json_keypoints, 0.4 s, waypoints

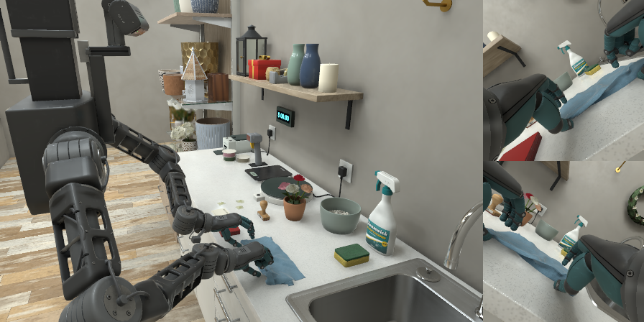R 500 -241 940, 58 7 -81, 81 9 58, 24, tips 15 20 124, 15 74 125, 6 44 71, -10 41 64. L 501 -83 940, 58 -6 -81, -81 8 -58, 38, tips 15 -20 124, 21 -73 125, 4 -73 126, -13 -74 122. Base. Camera 134 -1006 1571, 34 88 -33, 93 -36 0
{"right": {"points": [430.8, -249.3, 1037.2, 482.5, -242.7, 926.9, 517.8, -238.9, 952.3], "thumb": [14.9, 20.4, 124.3], "index": [15.1, 74.0, 125.5], "middle": [6.4, 44.2, 70.9], "ring": [-10.0, 40.7, 64.1]}, "left": {"points": [431.9, -75.5, 1037.7, 477.6, -80.3, 923.2, 524.7, -85.0, 956.9], "thumb": [15.3, -19.9, 124.4], "index": [21.0, -73.0, 125.4], "middle": [3.5, -73.0, 125.6], "ring": [-12.8, -73.7, 122.1]}, "base": [0.0, 0.0, 0.000]}

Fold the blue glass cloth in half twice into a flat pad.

{"right": {"points": [412.6, -248.4, 1052.5, 456.1, -243.1, 938.4, 495.2, -238.8, 962.9], "thumb": [14.8, 17.1, 124.4], "index": [15.0, 75.6, 125.2], "middle": [6.3, 43.5, 73.8], "ring": [-10.0, 40.5, 65.6]}, "left": {"points": [414.0, -77.5, 1054.2, 449.2, -81.1, 935.4, 502.1, -86.3, 967.4], "thumb": [15.3, -17.4, 124.3], "index": [21.0, -74.9, 125.4], "middle": [3.7, -75.4, 125.7], "ring": [-12.5, -76.0, 121.5]}, "base": [0.0, 0.2, 0.000]}
